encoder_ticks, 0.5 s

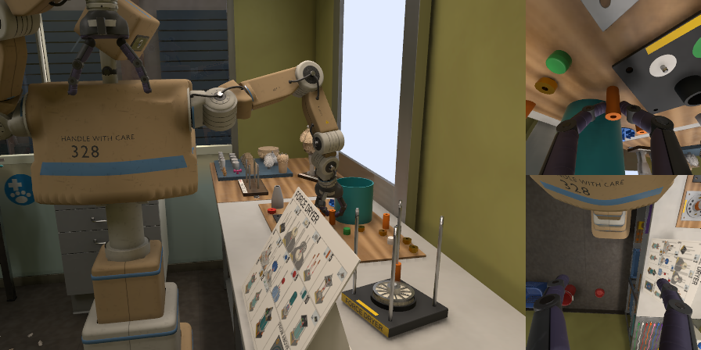R joints 153 -18 -128 48 46 106 -172, 281 46 522, 0 0 -100, 0 100 0, 126, tips 0 -74 146, 0 74 147. L joints 50 120 -121 106 -40 -17 133, -139 666 53, -40 25 -88, -53 -85 0, 14, tips 0 15 145, 0 -15 146. Torso joints 529. Base. Camera 1251 202 576, -95 16 -26, 17 99 -2
3788,1843,590,2590,2575,3256,95,126,0,-74,146,0,74,147,2618,3410,675,3253,1594,1853,3556,14,0,15,145,0,-15,146,529,0,0,2048

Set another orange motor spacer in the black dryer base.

3788,1843,590,2590,2576,3255,95,126,0,-74,146,0,74,147,2544,3517,848,3460,1640,1717,3205,0,0,-5,136,0,14,131,529,0,0,2048
